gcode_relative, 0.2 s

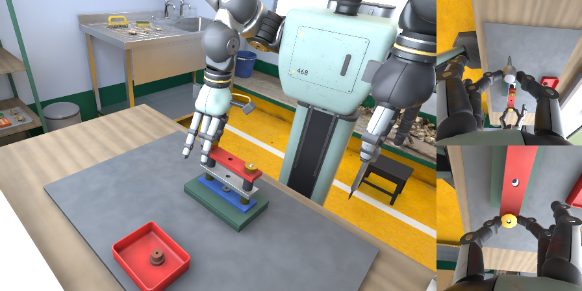R 510 -113 165, 0 0 -100, 99 13 0, 23, tips 0 -21 145, 23 77 145, 0 19 146, -23 84 143. L 518 213 296, 1 -1 -100, 99 -13 1, 20, tips 0 21 145, 23 -78 145, 0 -17 146, -23 -78 145. Base. Camera 998 221 532, -71 -46 -54, -59 81 8

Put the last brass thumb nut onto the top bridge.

T1 G91 G1 X0.6 Y-0.7 Z0.3 A-0.1 B0.1 C-1.3 S8.2
T2 G91 G1 X0.0 Y0.0 Z0.0 A0.0 B0.0 C0.0 S5.3
